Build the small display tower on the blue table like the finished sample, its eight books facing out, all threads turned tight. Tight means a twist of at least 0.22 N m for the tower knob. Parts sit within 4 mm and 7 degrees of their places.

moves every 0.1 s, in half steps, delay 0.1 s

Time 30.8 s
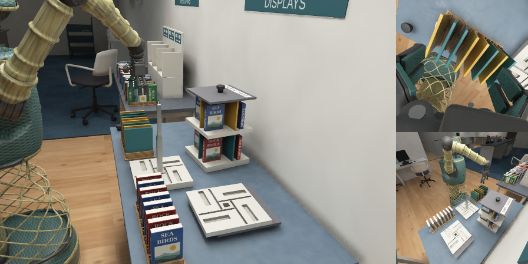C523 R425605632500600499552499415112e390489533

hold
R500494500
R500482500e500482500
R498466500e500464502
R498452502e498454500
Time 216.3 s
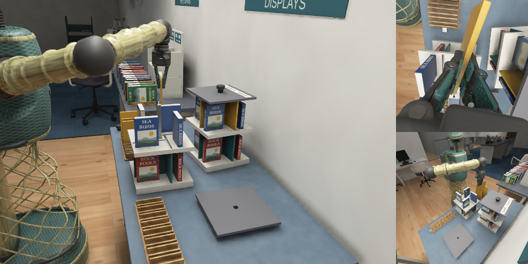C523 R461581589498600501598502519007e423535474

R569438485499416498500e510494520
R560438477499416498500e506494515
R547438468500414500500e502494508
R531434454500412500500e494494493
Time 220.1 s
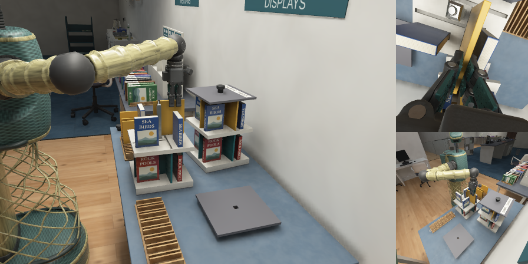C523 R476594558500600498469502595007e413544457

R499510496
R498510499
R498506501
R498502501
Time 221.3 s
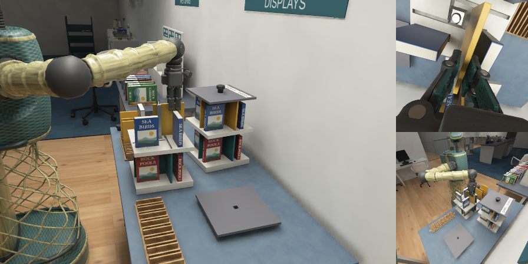C523 R475597557501600500469500595014e411546454

R492430508500510500500e502482508
R483428515500520500507
R471456529500544500500
R456494543501566502500
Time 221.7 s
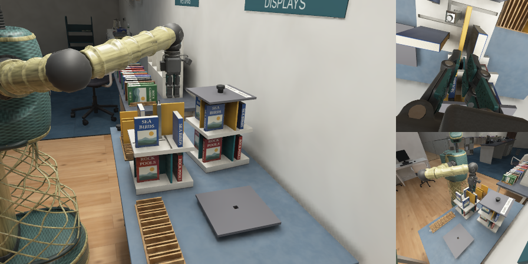C523 R473582559501600500481500598020e411541456

R448526554501578502500e503464518
R445540557501584502500e494430524
R441544558501590502500e488406532
R438544561500592500500e488394547
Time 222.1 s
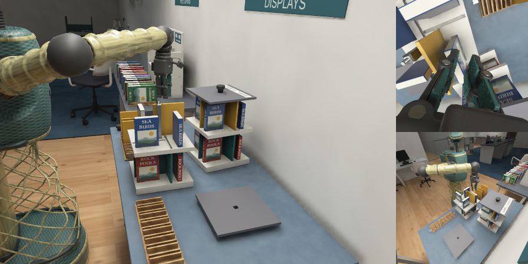C523 R462589570500600500540500591021e411532460

R440546560502590499500e483382561
R443546555502588501500e482382571
R444544553502588501500
R444544555500586500500
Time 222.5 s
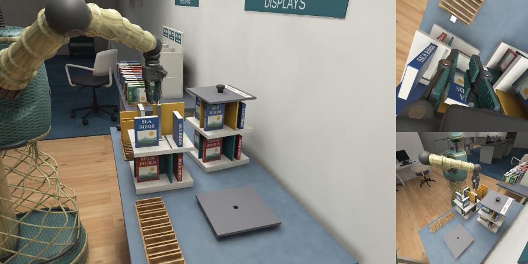C523 R449599582501600499589500546021e408507473

R445546555501586502500
R443544557502588501500e509456576
R441544558502588499500e508458583
R443544555500586500500e507456593
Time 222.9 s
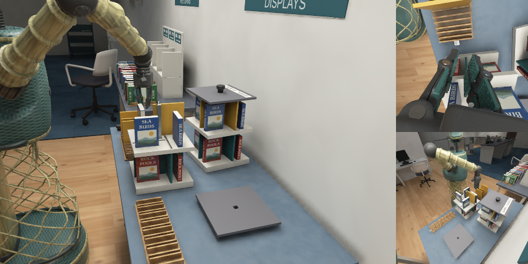C523 R437609594501600499598499481021e410495490

R443544555501586502500e503454603
R445546557501588502500e500454612
R445544555501586502500e495458618
R448544552501580502500e489462617
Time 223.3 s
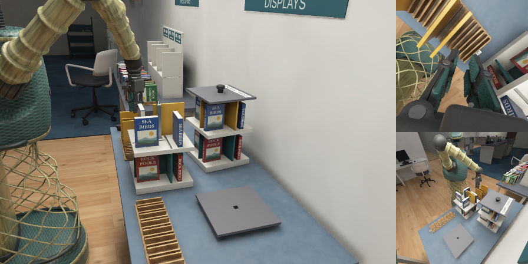C523 R425619606500600498566498425021e410484513

R457544541502564501500e489474605
R473546524502540499500e500494575
R488538510500518500500e508506543
Re507506517
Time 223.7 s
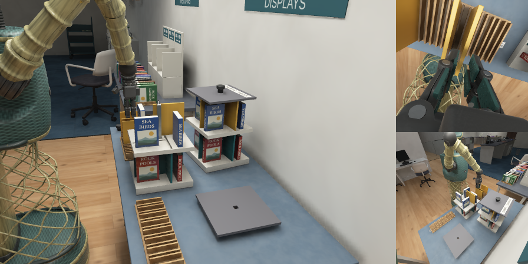C523 R417629613500600498531498405021e409479536

R501502502
hold
hold
hold
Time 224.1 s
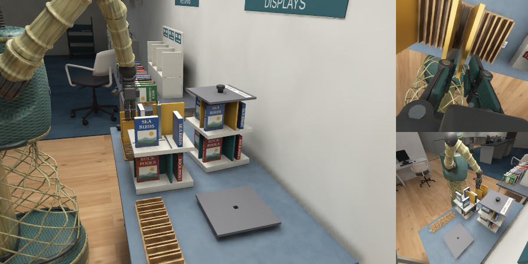C523 R417630614500600498530499405021e410479538

hold
hold
R501506498502500499500
R503514497
R501522498
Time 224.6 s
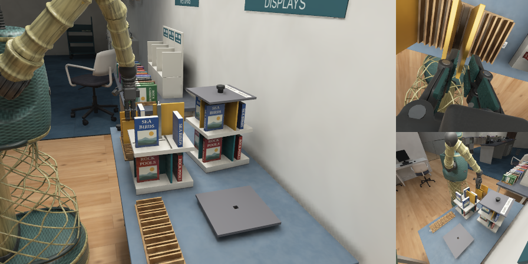C523 R417631613500600499530499405021e410479538

R500528500
R501538502
R501540502e515518531
R500526500
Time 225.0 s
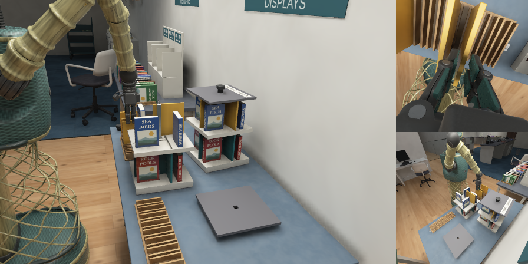C523 R417637613500600499530499405021e412482543

hold
R498500501
R498500501500500500479
hold
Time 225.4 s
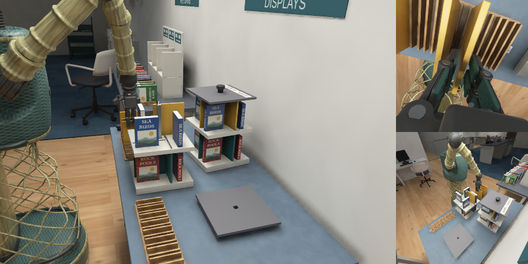C523 R417641613500600499530499405021e413483546

hold
hold
hold
hold
R498476501
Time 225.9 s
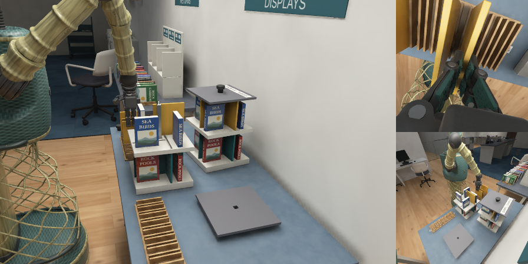C523 R417641613500600499530499405007e413483545

R498450501
R500424500e475472440
R500408500e470472427
R502392499500502500500e460468422
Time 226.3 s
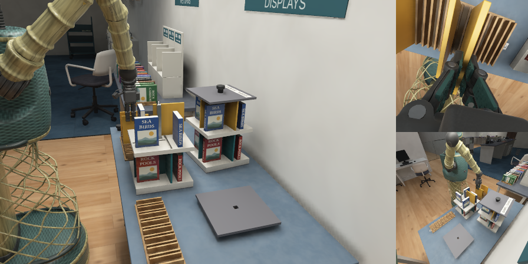C523 R417631613500600499530499405007e410479538

R503384495500504500500e454466422
R506380486500512500500e449466419
R512384476500520500500e443468420
R519390462500534500500e437470422
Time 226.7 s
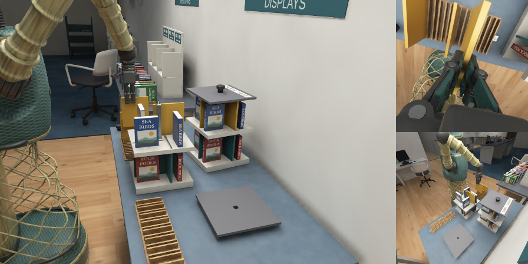C523 R418606612500600500526500403007e399472521

R527396449500546500500e429470424
R534404435501556498500e424470428
R538412425501564498500e420472437
R542418420499568498500e417472448
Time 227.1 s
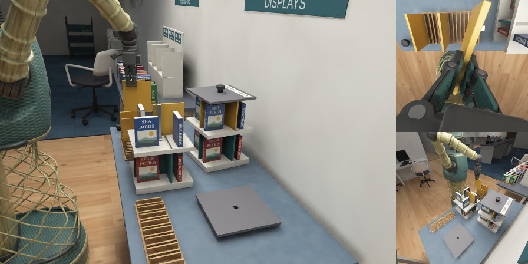C523 R424584601501600501494501400007e384466503

R545424421499570498500e419472462
R540430427499566496500e445494451
R535434432497560497500e491536415
R539440429498560499500e524570390
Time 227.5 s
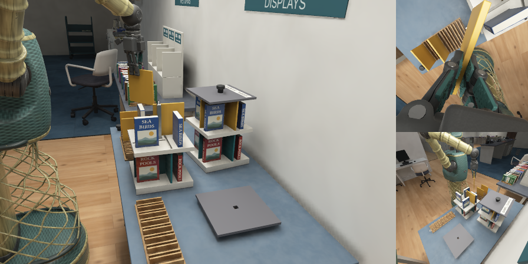C523 R432567584503600501447502416007e369462491

R546442419499568498500e531586386
R544464419499570498500e524580406
R535504432497560497500e517558439
R525552454497544497500e530558457
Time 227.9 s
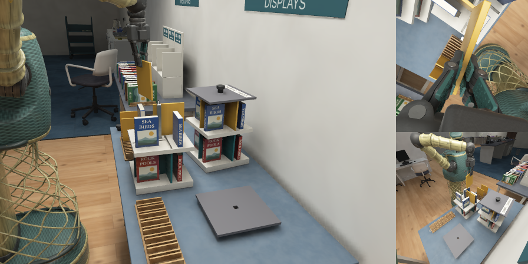C523 R441555567504600499413503450007e374478468

R515594477498524499500e561590452
R509618489498510501500e580616451
R505622495e564594468
R500606500e538552487
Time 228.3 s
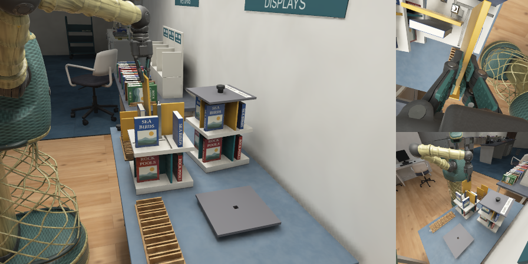C523 R445573561505600496405503469007e385497458

R495574505e522524498
R493544506e513512501
R497518503e504506499
R499504498e499500496
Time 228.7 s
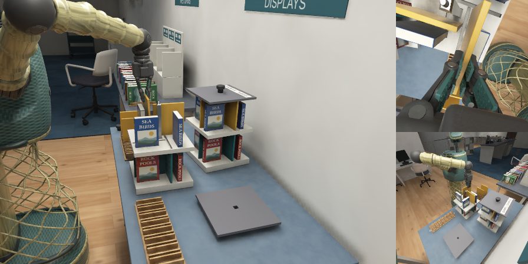C523 R444591561505600496405503469007e392505457

hold
hold
hold
hold
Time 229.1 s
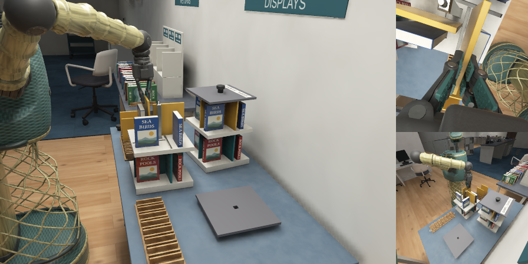C523 R445591560505600497405503469007e392505457

R500500500
R504502499501500498500
R506504500502500493500
R506506500502500491500
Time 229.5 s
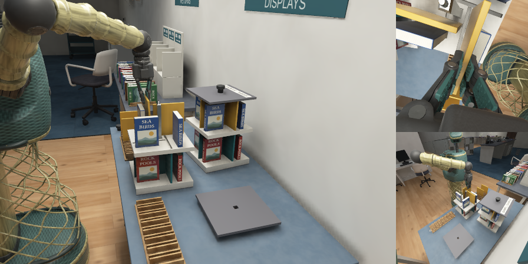C523 R445592560505600497405504469007e392505456

R506506498502500493500
R504506499501500496500
R501504502
R495502504
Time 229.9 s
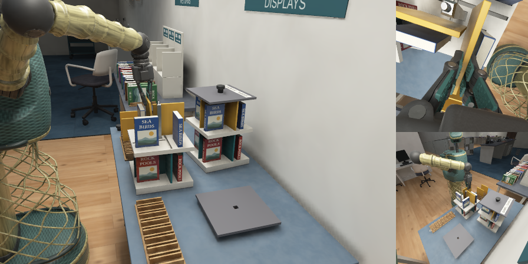C523 R446593560510599498405509469007e391506455

R489500505
R495500504501500502500
R504500501502500506500
R510502499500500508500
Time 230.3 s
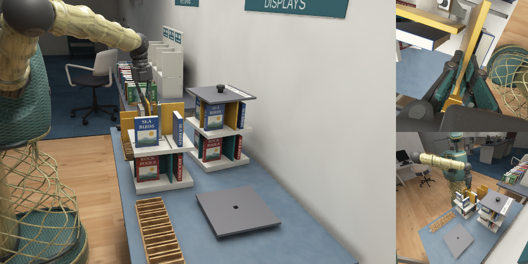C523 R445594561510600499405509470007e391506455

R510502499500500508500
R508504500500500506500
R508504500500500506500
R510504499500500506500
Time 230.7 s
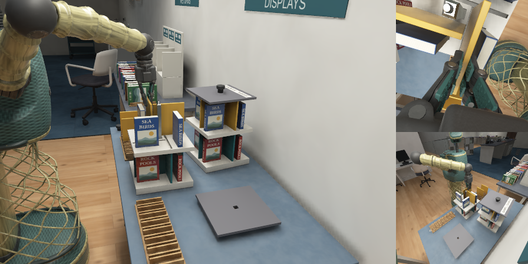C523 R447594560504600500405503470007e393507456

R508508500
R504514499
R501518498
R500500500
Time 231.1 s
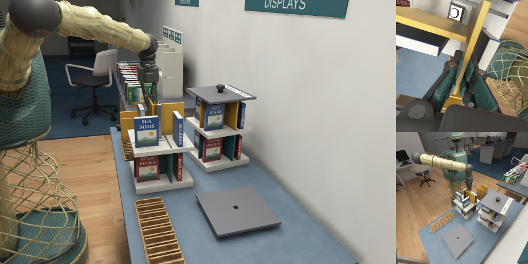C523 R449594560501600500405501470007e394507457

hold
hold
hold
hold
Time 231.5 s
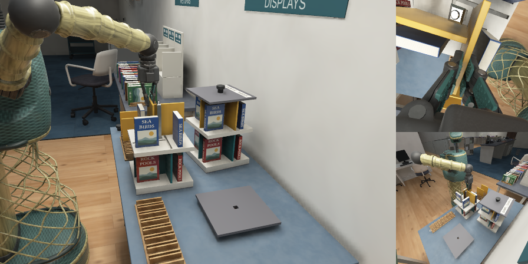C523 R449594560501600500405501470007e394506457

hold
R500490500
R496482501
R488482503497500497500
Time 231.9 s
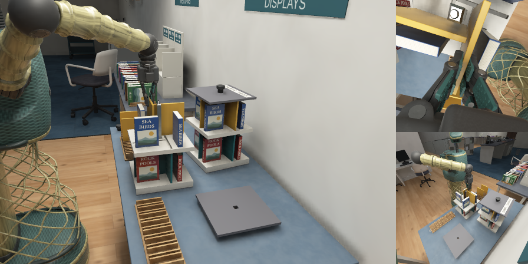C523 R449594560501600500405501470007e393506457

R482490503496500495500
R482494501496500495500e492498494
R484496500496500495500
R490498501
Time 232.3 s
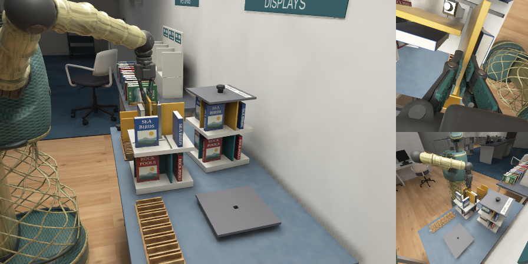C523 R446591560504600498405503470007e392504457

R494498502
hold
hold
hold
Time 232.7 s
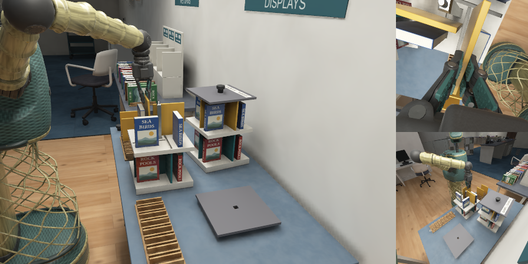C523 R445591560505600497405504469007e391504457

R501500502499500498500
R504504501501500496500
R506508500502500493500
R506508500502500491500
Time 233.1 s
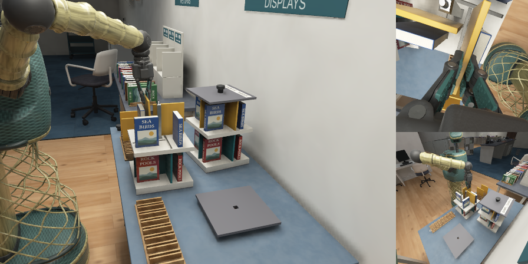C523 R445592560506600497405505469007e391504456

R504506501
R501506502
R496504501499500498500
R492502502
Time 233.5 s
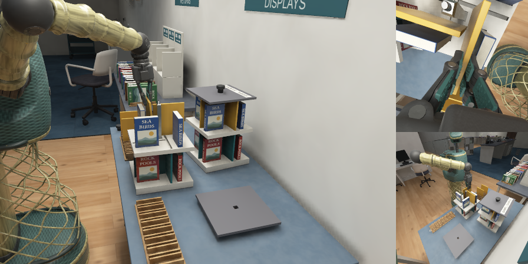C523 R446594560510599498405509469007e391505456

R491500505500500500500
R499500502501500504500
R506502500500500508500
R510502499500500508500
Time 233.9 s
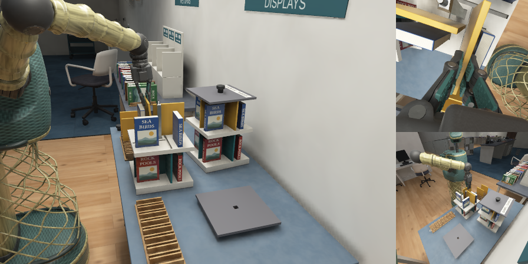C523 R445594561510599499405509470007e391505456

R510504499502500508500
R510504499500500506500
R510504499500500506500
R508506500499500504500
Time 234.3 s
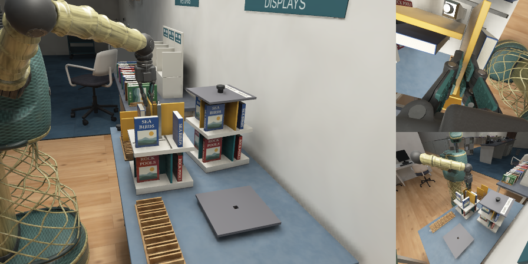C523 R447594560503600500405503470007e392506456

R506510500
R504516499e508512498
R503520497500500500500
R502500499
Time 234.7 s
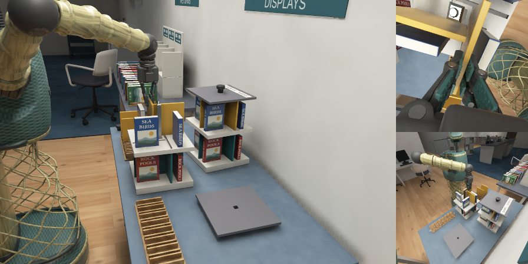C523 R449594560501600500405501470007e394506457

hold
hold
R497498503
hold
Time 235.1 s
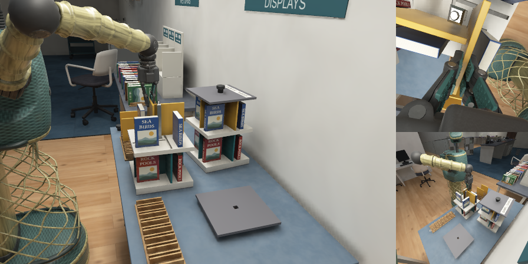C523 R449595560501600500405501470007e394507457

hold
R498488501
R496480501
R490482501499500498500
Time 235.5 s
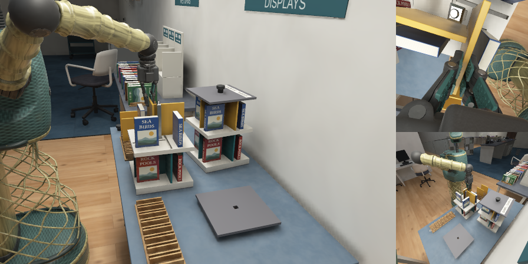C523 R449594560501600500405501470007e393506457

R482488503496500495500
R480492501496500493500
R480496501496500495500
R488498501499500496500
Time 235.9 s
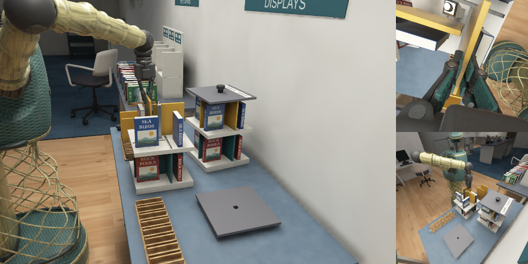C523 R446591560504600498405504470007e391504457

hold
hold
hold
hold
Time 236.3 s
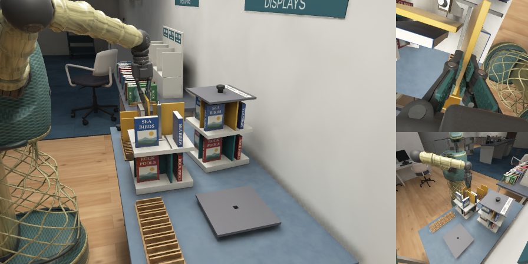C523 R444591560506600498405505470007e390503456

R500500500
R504504501499500496500
R506506500500500494500
R506508500
R504508501501498496500
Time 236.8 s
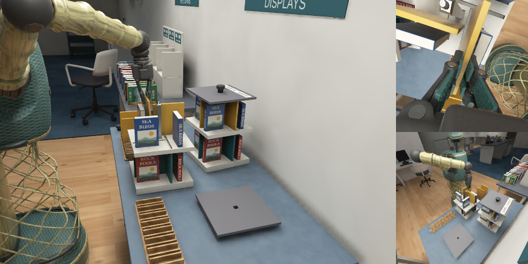C523 R445592560508600498405507470007e390503456

R502506501
R499504502
R495502504
R491502505
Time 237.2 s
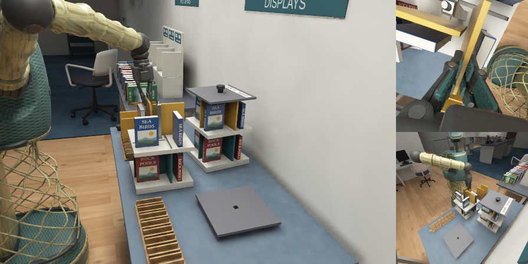C523 R446594560510599498405509469007e390504456

R495500504501500502500
R502500501502502506500
R508502500502500508500
R510502499502500508500
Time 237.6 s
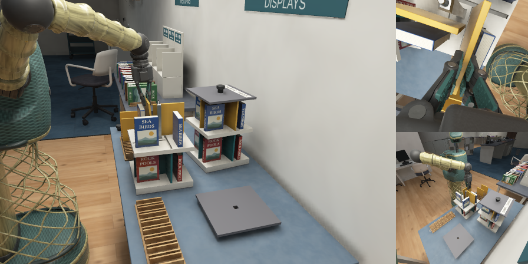C523 R445594561508600499405508470007e391504457

R510504499502500506500
R510504499500500506500
R510504499500500506500
R508508500
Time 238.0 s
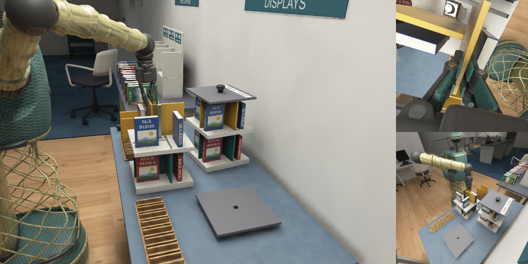C523 R448594560502600500405502469007e392505457

R504514499e508510498
R503518495e507514496
R500500500500500500500e499498502
hold
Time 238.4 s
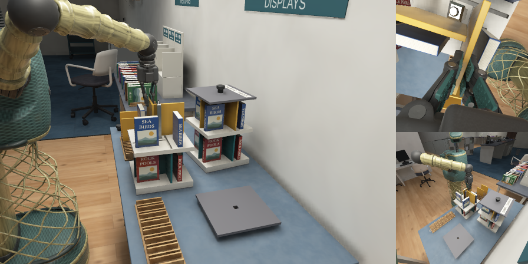C523 R449594560501600500405501469007e394506457

hold
hold
hold
hold
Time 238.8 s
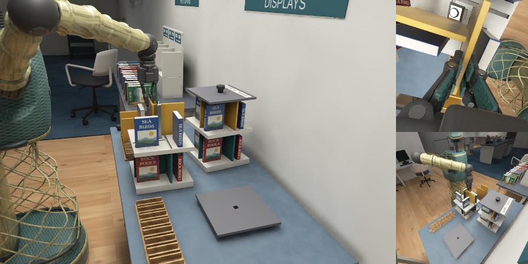C523 R449594560501600500405501469007e393505458

R500490500
R498482501
R490482501497500497500
R484488500496500495500
